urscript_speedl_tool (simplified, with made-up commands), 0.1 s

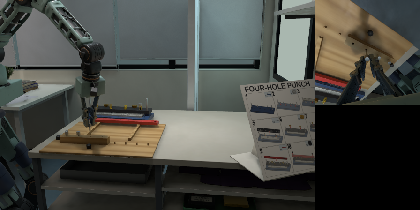R -277 337 1084, -16 96 21, -81 0 -59, 14. Base. Camera 439, -1 25 97, 100 2 0

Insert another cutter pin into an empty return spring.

speedl(in_tool([-0.078, -0.075, -0.080, 0.00, 0.00, 0.00]), a=5)
rq_move(255)
set_base([0.000, 0.000, 0.00])
